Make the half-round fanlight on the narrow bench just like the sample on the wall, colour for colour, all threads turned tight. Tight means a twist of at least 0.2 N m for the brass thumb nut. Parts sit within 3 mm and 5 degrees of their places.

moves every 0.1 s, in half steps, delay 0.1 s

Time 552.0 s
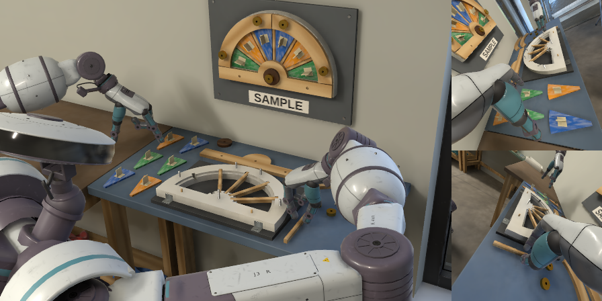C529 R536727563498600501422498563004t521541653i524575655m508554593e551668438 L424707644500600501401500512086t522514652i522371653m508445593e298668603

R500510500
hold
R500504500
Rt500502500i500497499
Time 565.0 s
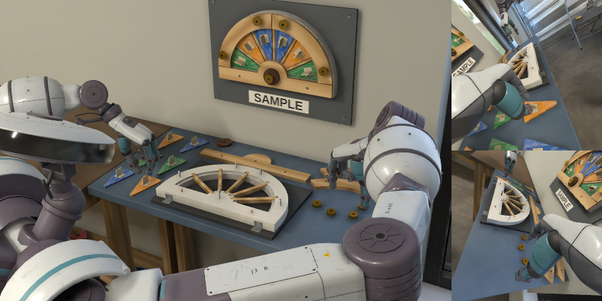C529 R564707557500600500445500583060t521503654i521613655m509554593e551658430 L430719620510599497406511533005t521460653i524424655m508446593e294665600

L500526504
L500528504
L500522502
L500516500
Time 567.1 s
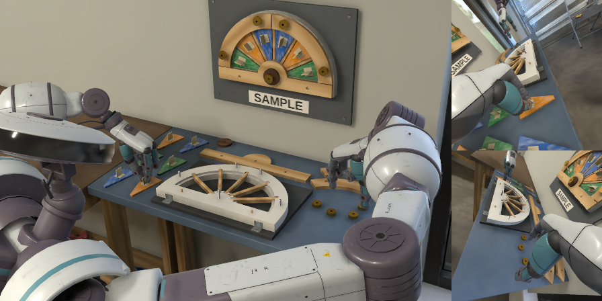C529 R564707557500600500445500583060t521503654i521613655m509554593e551658430 L430726620510599497406511533000t521450653i525433655m508446589e294666600

L502456498500498500500t502487496m501500496
L514432497500492500500m500500496
L531420492500486500500
L561430488500474500500m500500496
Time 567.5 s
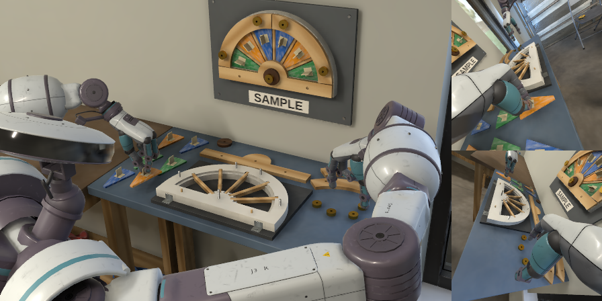C529 R564706557500600500445500583060t521503654i521613655m509554593e551658430 L432716620510599497405511529000t521450653i525434655m509446583e294665600

L585452484500462500500
L602478481498454500500
L608492478498450500500m500499498
L610500478498448500500
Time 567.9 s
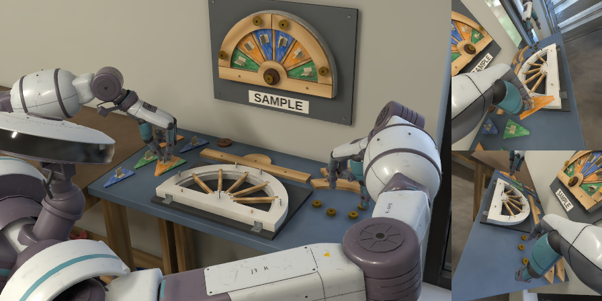C529 R564707557500600500445501583060t521503654i521613655m509554593e551657430 L449707617510600499401510503000t521450653i525434655m509446580e304671608

L610502478500448498500e612554556
L602508479502452498500
L590516480502460498500
L565530487500470498500
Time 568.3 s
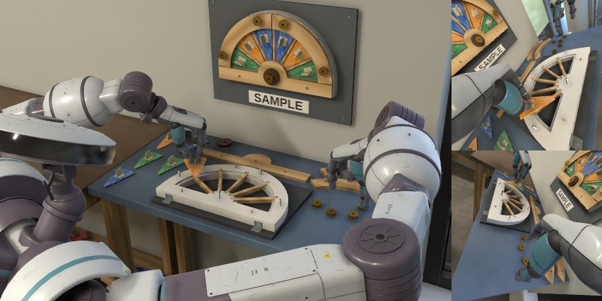C529 R564707557500600499445501583060t521503654i521613655m509554593e551658430 L470708612509600501405509469000t521450653i525434655m509445579e326683619

L539538493502482498500
L516536497502490500500
L506528498
L502516498
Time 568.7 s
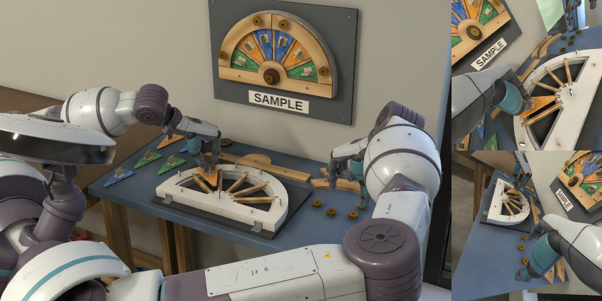C529 R564707557500600500445501583060t521503654i521613655m509554593e551658430 L477715611509600502410509457000t521450653i525434655m509445579e338688622

hold
hold
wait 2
L498500500502500498500
L496502496502500496500
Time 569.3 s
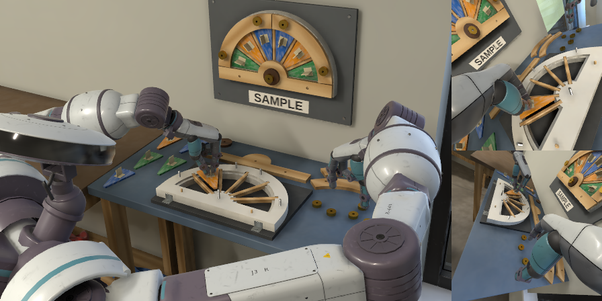C529 R564707557500600500445500583060t521503654i521613655m509554593e551658430 L477716611510600502410510457000t521450653i525434655m509445579e338689622

L496502494502500496500
hold
L498504500
L500508502
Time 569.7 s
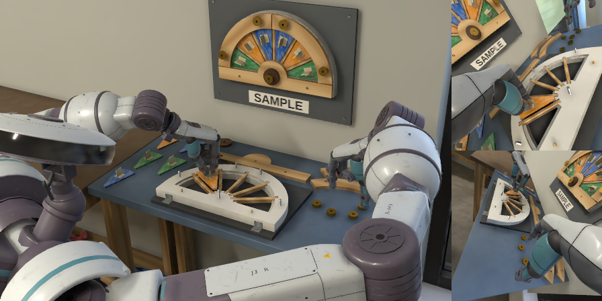C529 R564706557500600500445500583060t521503654i521613655m509554593e551658430 L477716610512599504410512458000t521450653i525434655m509445579e336689622

L500508502
L500508500
L500506500
L500506500
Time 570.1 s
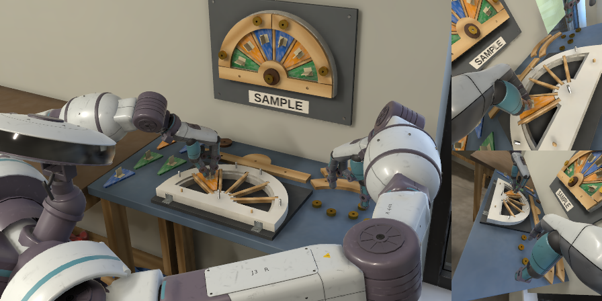C529 R564707557500600500445500583060t521503654i521613655m509554593e551658430 L477718610512599504410512458000t521450653i525434655m509445579e336689622

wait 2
Lt502490497i502510497
Lt501497499i501503499
Lt500501500i500499500
L500502500
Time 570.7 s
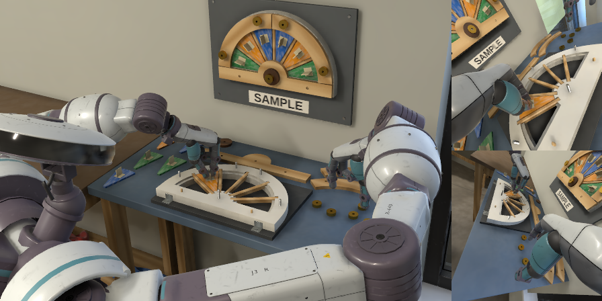C529 R564707557500600500445500583060t521503654i521613655m509554593e551658430 L477719610512599504410512458000t521451653i525433655m509445579e336690622

Lt500501500
Li500499500
Lt500503500i499497500
Lt500507499i499493499m500501504
Lt500507500m500501507
Lt500504500i499496500m500501505
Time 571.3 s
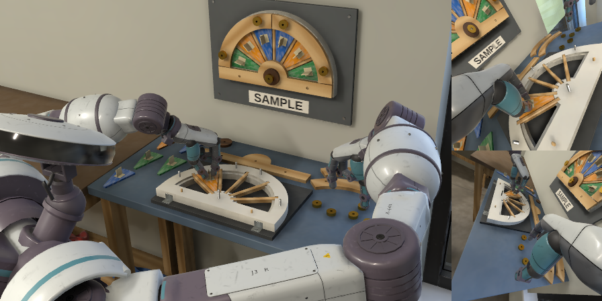C529 R564707557500600500445500583060t521503654i521613655m509554593e551658430 L477719610512599504410512458000t521455653i524429655m509445580e336690622

L500496500t500502501i499498501m500500508
L500480500
L496462504500502500500m500500506
L478464528500518500500
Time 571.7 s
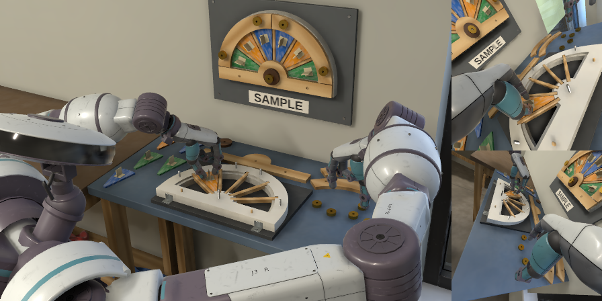C529 R564707557500600500445500583060t521503654i521613655m509554593e551658430 L477718610512599504410512458004t521460654i524424655m509446589e336689622

L454480557500534502500
L436496580500546502500
L430506585500550502500e422464470
L429510589500552500500m500499501
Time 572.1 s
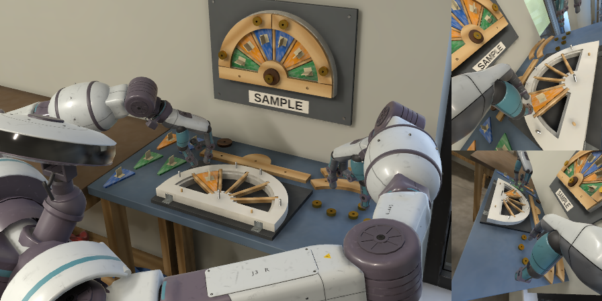C529 R564707557500600500445500583060t521503654i521613655m509554593e551658430 L469713620511599502403511477004t521460654i524424655m509446592e326684619

L431508589500550500500
L436512582500548500500
L442512574500544500500
L451512561500536500500
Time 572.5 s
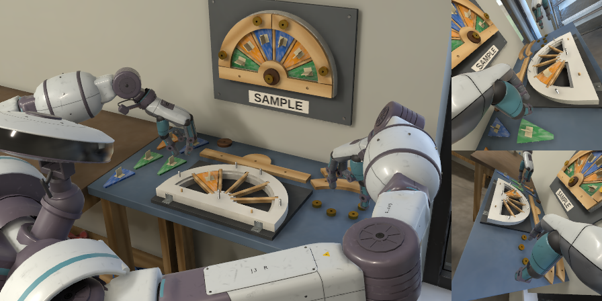C529 R564707557500600500445500583060t521503654i521613655m509554593e551657430 L455714637511599499401511511005t521460654i524424655m509445593e316680615

L460514547500528502500
L476518530500518502500
L491520513
L500516502500502502500
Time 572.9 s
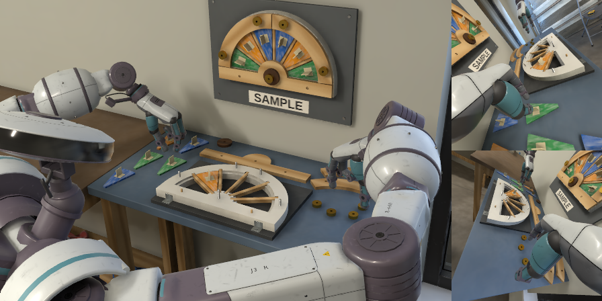C529 R564707557500600500445500583060t521503654i521613655m509554593e551657430 L447717647512599497406512532005t521460654i524424655m509445593e317681615

hold
L500502500
hold
hold
L500516500500500502500
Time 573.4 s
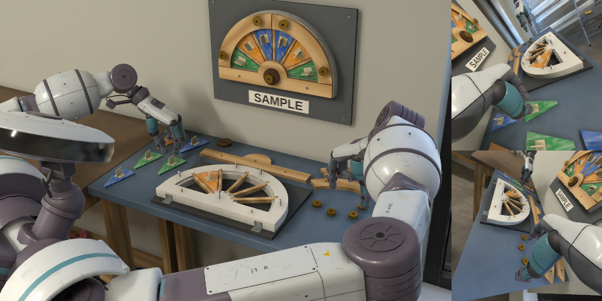C529 R564707557500600500445500583060t521503654i521613655m509554593e551657430 L447719648511599497406511532005t521460654i524424655m509445593e317681615

L500530500
L500534500
L500524502
L500516500
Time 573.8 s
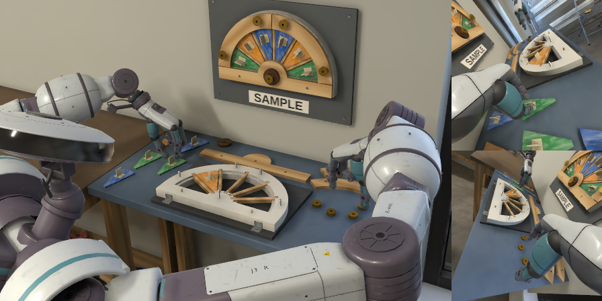C529 R564707557500600500445500583060t521503654i521613655m509554593e551657430 L447723648510599497406510532005t521460654i524424655m509445593e317682615

L500512500
hold
hold
Lt500496500i500503500
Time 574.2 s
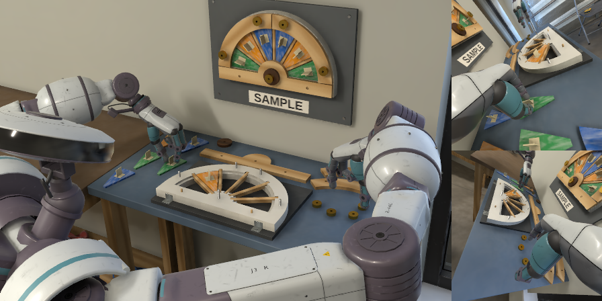C529 R564707557500600500445500583060t521503654i521613655m509554593e551657430 L447726648510599497406510532005t521460654i524424655m509445593e317682615

Lt501493500i501507500
hold
Lt500494500i501507500
Lt500494500i501506500
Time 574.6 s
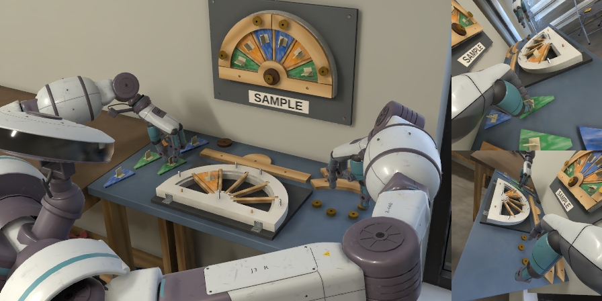C529 R564707557500600500445500583060t521503654i521613655m509554593e551657430 L447726648510599497406510532000t522454654i524430656m509445593e317682615

Lt500495498i501506498m500500499
Lt501490496i502510496m500500496
Lt501486494i502515494
Lt501486495m500500496
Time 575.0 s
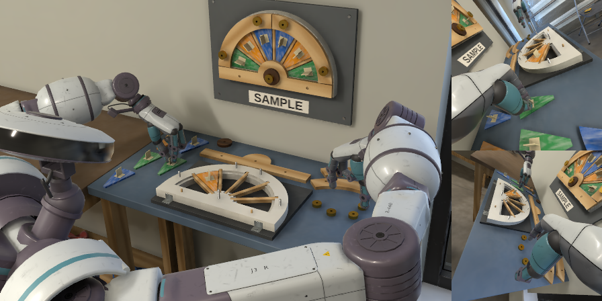C529 R564707557500600500445500583060t521503654i521613655m509554593e551657430 L447726648510599497406510532000t522451653i525433655m509445592e317682615

L500496500m500500496
L500476498m500500496
L502450496500496500500m500500496
L507422482500486500500m500500496
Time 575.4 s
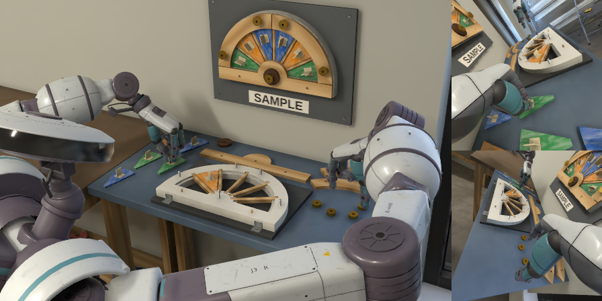C529 R564707557500600500445500583060t521503654i521613655m509554593e551657430 L447725648510599497406510532000t521450653i525434655m509445586e317682615

L513410465500472502500
L520430445502456502500m500500496
L527462432500444500500
L529486426500440498500
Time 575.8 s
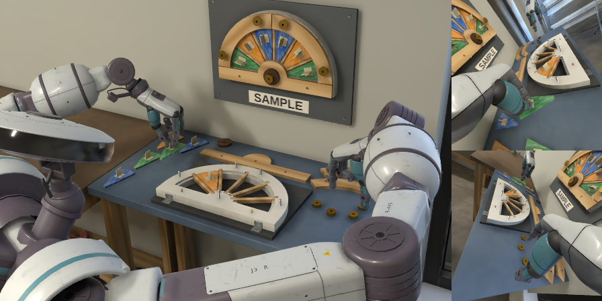C529 R564707557500600500445500583060t521503654i521613655m509554593e551657430 L450709642509600499401509514000t521450653i525434655m509445581e315679614

L529496428500440498500m500499498
L529500428500440498500
L529502426500440498500e529508516
L530502424502438500500e556518526
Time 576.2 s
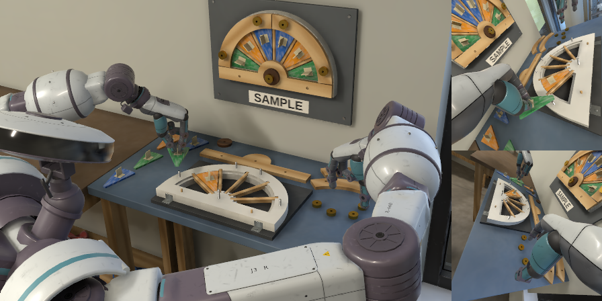C529 R564707557500600500445500583060t521503654i521613655m509554593e551657430 L455707627509600503404509472000t521450653i525434655m509444578e313677613

L534500418502430500500
L536500416502428498500
L529520430502440500500
L522536447502454500500e606542528
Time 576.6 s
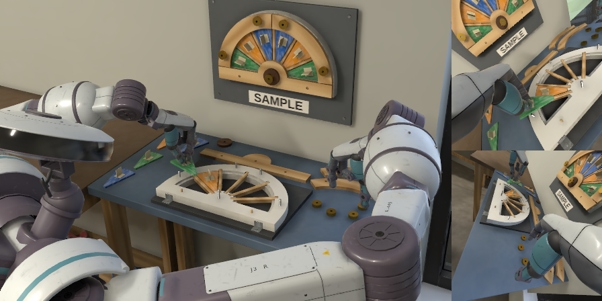C529 R564706557500600499445501583060t521503654i521613655m509554593e551657430 L461708611508599506427510433000t521450653i525434655m509444578e328683620

L514544467502472502500
L505538484500488502500
L500524494
L498512500500500502500
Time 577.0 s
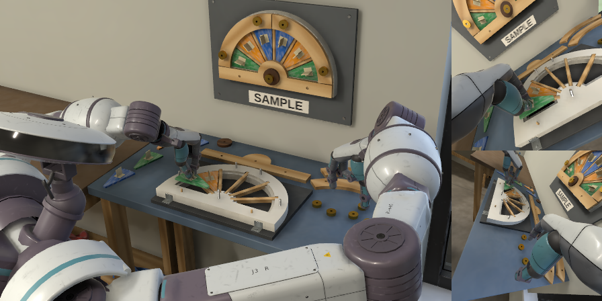C529 R564707557500600500445500583060t521503654i521613655m509554593e551658430 L465715604506599509444511418000t521450653i525434655m509444578e343690623

hold
hold
hold
hold
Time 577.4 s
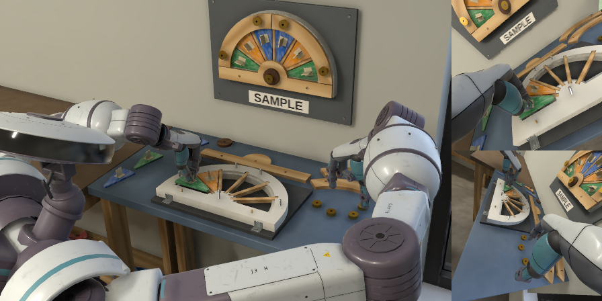C529 R564707557500600500445500583060t521503654i521613655m509554593e551658430 L465716604506599509444511418000t521450653i525434655m509444578e343691623

hold
L498500496500500498500t503486495
L498502494502500496500
hold
L500502500
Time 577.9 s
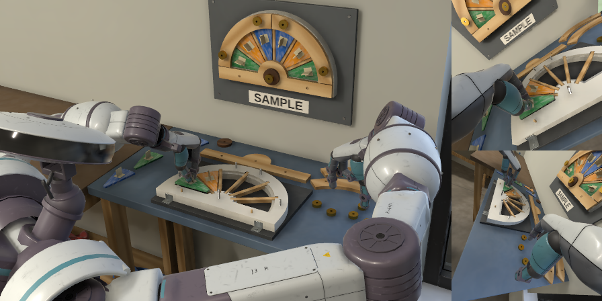C529 R564707557500600500445500583060t521503654i521613655m509554593e551658430 L464717603507599510444512418000t522450653i525434655m509444578e342691623

L500504500
L500508500
L500508500
L500508500
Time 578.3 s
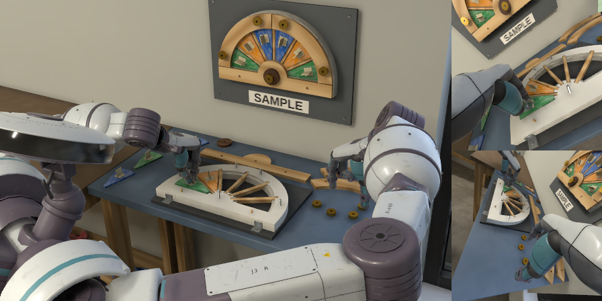C529 R564707557500600500445500583060t521503654i521613655m509554593e551658430 L464718603507599510444512418000t522450653i525434655m509444578e342691623

L500508500
L500500500
hold
hold
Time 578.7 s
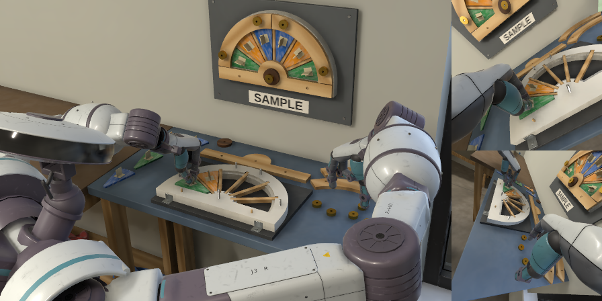C529 R564707557500600500445500583060t521503654i521613655m509554593e551658430 L464718603507599510444512418000t522450653i525433655m509444578e342691623

hold
hold
hold
hold
L500500502500502500500
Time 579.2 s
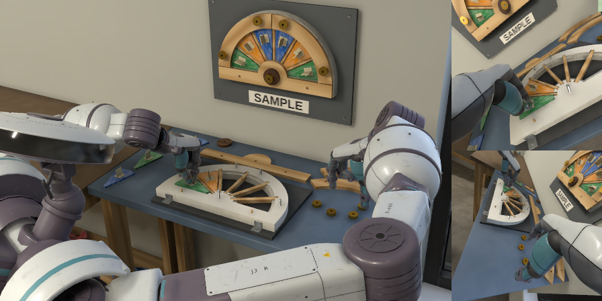C529 R564707557500600500445500583060t521503654i521613655m509554593e551658430 L464718603507599510444512418000t522450653i525433655m509444578e342691623

L502498502500504500500
L502498502
hold
L500502500504500496500
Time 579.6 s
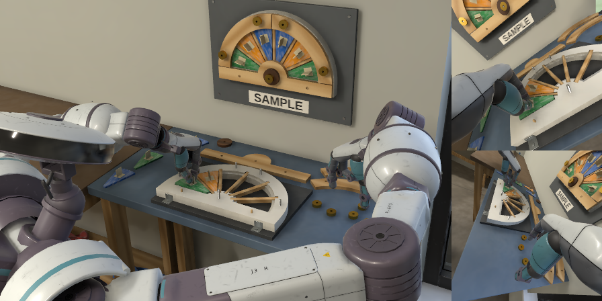C529 R564707557500600500445500583060t521503654i521613655m509554593e551658430 L465718604507599510442512419000t522450653i525433655m509444578e341691623

L498506498509500493500
L496508494511500493500
L496506494510500495500
L498504496506500496500
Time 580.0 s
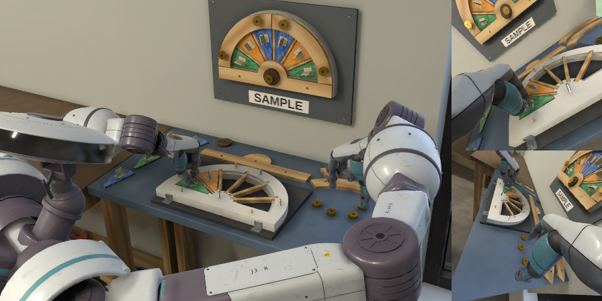C529 R564706557500600500445500583060t521503654i521613655m509554593e551658430 L464719603511598515443519420000t522450653i525433655m509444578e340692622

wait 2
Lt502492498i502509497
Lt500498499i500502499
Lt500501500i500499500
hold
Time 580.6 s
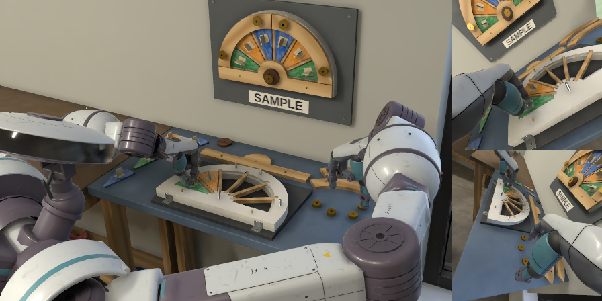C529 R564707557500600500445500583060t521503654i521613655m509554593e551658430 L464719603513598517443521420000t521450653i525432655m509444578e339692622

Lt500501500i500499500
Lt500501500
Lt500504500i499497500
Lt500509500i499493499m500501505
Lt500510500
Lt500510501i499496500m500501509
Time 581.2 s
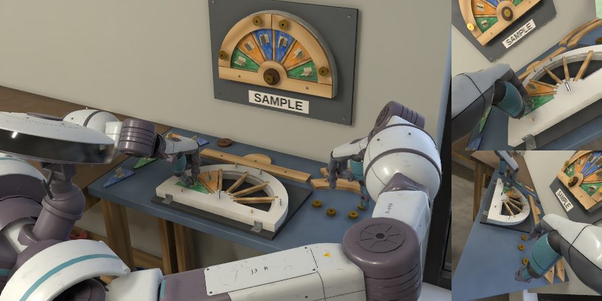C529 R564707557500600500445500583060t521503654i521613655m509554593e551658430 L464719603513598517443521420000t521455652i524427655m509445581e339692622

L500496500t500509501m500500506
L500478500m499499505
L492464505500506500500t500505501m499500503
L469468518500522502500t500498501m500500503
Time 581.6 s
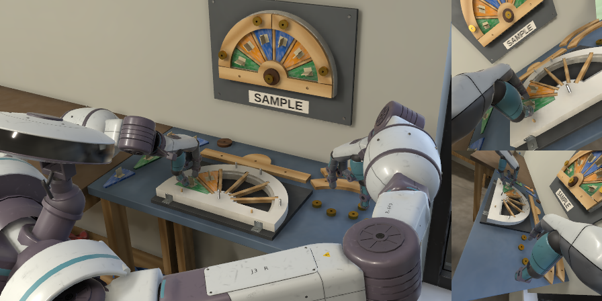C529 R564707557500600500445500583060t521503654i521613655m509554593e551658430 L464716603513598517443521421010t521465653i524424655m508445589e340692622

L444480532498536504500t500495500
L429492537496544504500m500500502
L427498539496546502500m500500502
L429502539496548502500
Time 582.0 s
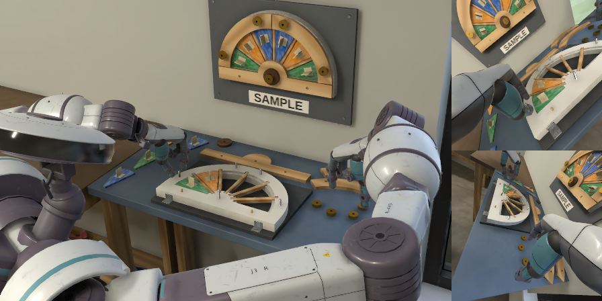C529 R564706557500600500445500583060t521503654i521613655m509554593e551658430 L453713609513598512424518437006t521461653i524424655m509445592e318681616

L431502541496548502500t500499500
L431504541496546502500
L433504539496544502500
L433504539496542502500
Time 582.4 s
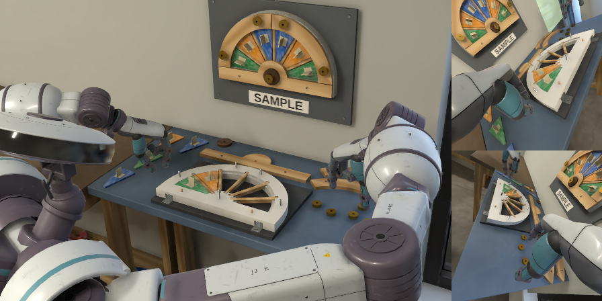C529 R564707557500600500445500583060t521503654i521613655m509554593e551658430 L440714616514599507408515465005t521460653i524424655m509445593e294664600

L435504539498542502500e463474459
L435504539498542502500e468502470
L435504539498544504500e479518482
L431506541498546504500e487516489
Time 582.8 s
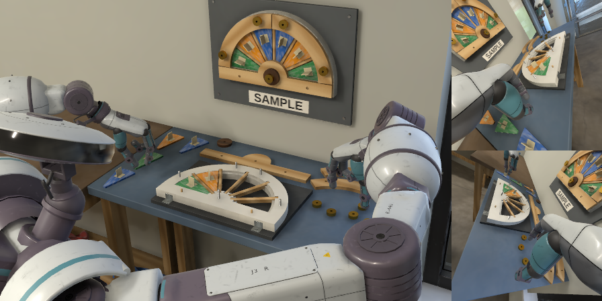C529 R564707557500600500445500583060t521503654i521613655m509554593e551658430 L426714624513599502401514493005t521460653i524424655m509445593e285659591

L425506543498550504500e492518495
L429508539500546504500e500514502
L442512532500540504500
L464518519500526504500
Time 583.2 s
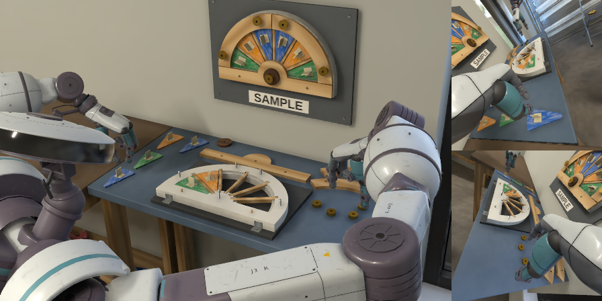C529 R564706557500600500445500583060t521503654i521613655m509554593e551657430 L412716632512599498404512525005t521460653i524424655m509445593e283662589

L485520509
L496516502
hold
hold
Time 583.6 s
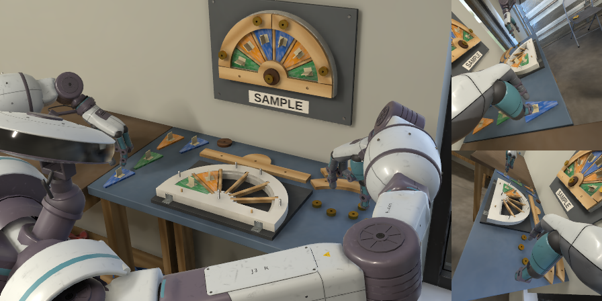C529 R564707557500600500445500583060t521503654i521613655m509554593e551657430 L409719633510599497406511533005t521460653i524424655m509445593e284662590

hold
hold
L500516502
L500530502
L500534502
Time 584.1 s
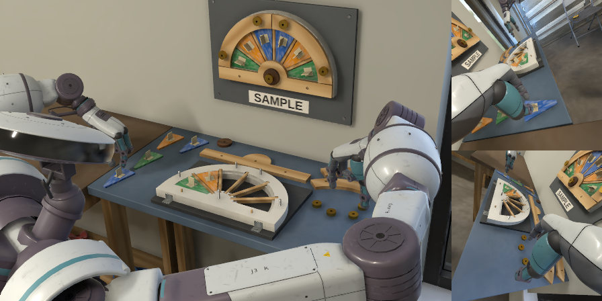C529 R564707557500600500445500583060t521503654i521613655m509554593e551657430 L408721634510599497406510533005t521460653i524424655m509445593e284662590

L500526500
L500518500
L500512500
hold
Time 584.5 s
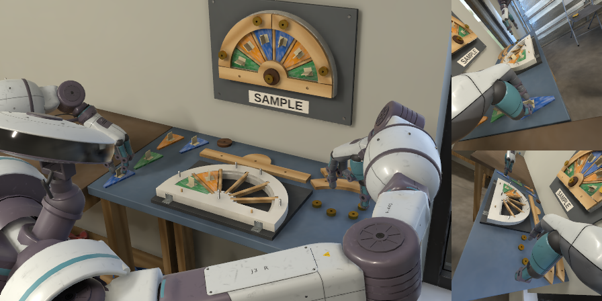C529 R564707557500600500445500583060t521503654i521613655m509554593e551657430 L408726634510599497406510533005t521460653i524424655m509445593e284663591

hold
Lt500499500i500502500
Lt500495500i501505500
Li501505500
Lt500495500i501505500
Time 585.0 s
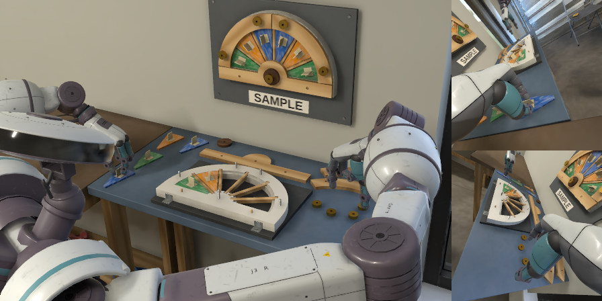C529 R564707557500600500445500583060t521503654i521613655m509554593e551657430 L408726634510599497406510532002t522458653i524426655m509445593e284663591

Lt500496500i501505500
Lt500496500i501505500
Lt500496500i500505500
Lt500499500i500502500
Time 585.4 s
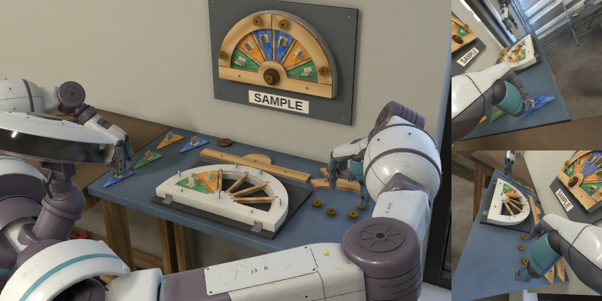C529 R564707557500600500445500583060t521503654i521613655m509554593e551657430 L408726634510599497406510532000t522453653i525432655m509445593e284663591

Lt500495498i500506498m500501499
Lt501490496i502511495m500501496
Lt501486495i502514494
L500496500m500500496
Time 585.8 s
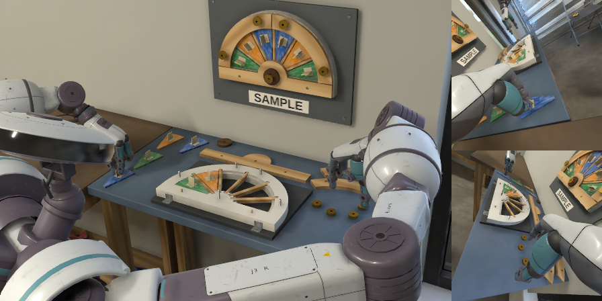C529 R564707557500600500445500583060t521503654i521613655m509554593e551657430 L408726634510599497406510532000t521452653i525434655m509446591e284663591

L500478498m500500496
L504454498m500500496
L516430495m500500496
L535418491498498502500
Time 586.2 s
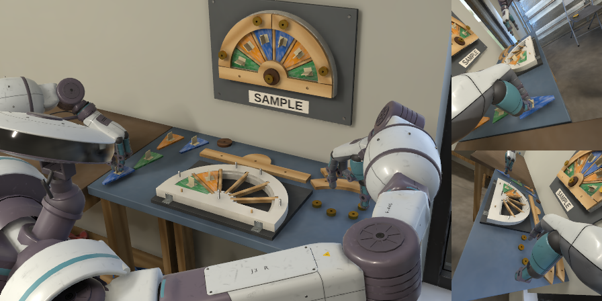C529 R564707557500600500445500583060t521503654i521613655m509554593e551657430 L409722634510599497406511532000t521451653i525434655m509446586e284662591

L565430483498494502500m500500496
L590454476500492500500
L604478472500490500500
L606492470500490500500m500499498
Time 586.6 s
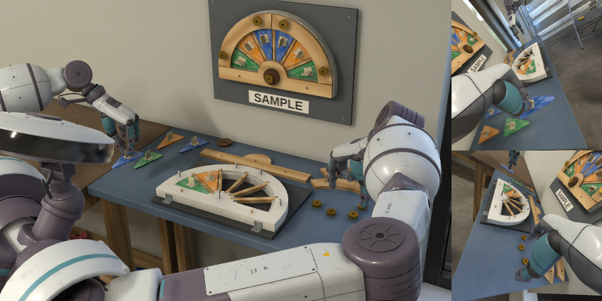C529 R564706557500600500445501583060t521503654i521613655m509554593e551657430 L421708630509600497405510529000t521451653i525434655m509446581e290665597

L609498468500490498500
L609500468500490498500
L611500468502490498500
L611502468502490498500
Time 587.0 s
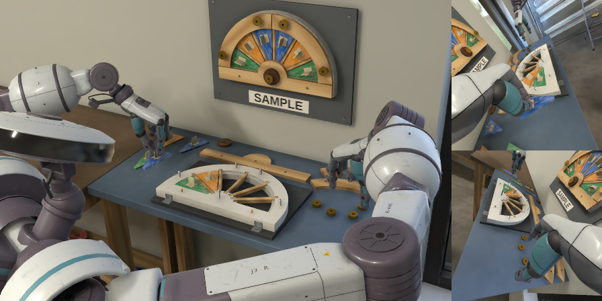C529 R564707557500600499445501583060t521503654i521613655m509554593e551657430 L443707624509600497403510522000t521451653i525434655m509445579e305672608

L610500470502490498500e597534549
L608500470500490498500
L610498470500490498500
L611502468500492498500
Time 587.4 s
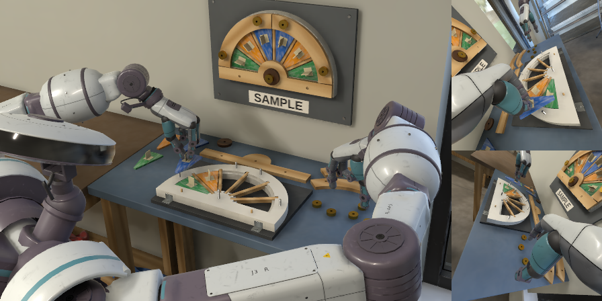C529 R564707557500600499445501583060t521503654i521613655m509554593e551658430 L465707618509600498402510516000t521451653i525434655m509445579e324680619

L602510471502492500500
L590518474502492500500
L568530481502494498500
L543538487502496498500
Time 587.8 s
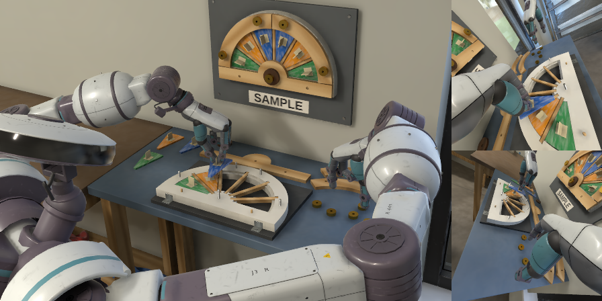C529 R564707557500600500445501583060t521503654i521613655m509554593e551658430 L486709612509600498401509510000t521451653i525434655m509445579e346685625

L518536495
L506528498
L500516500
hold
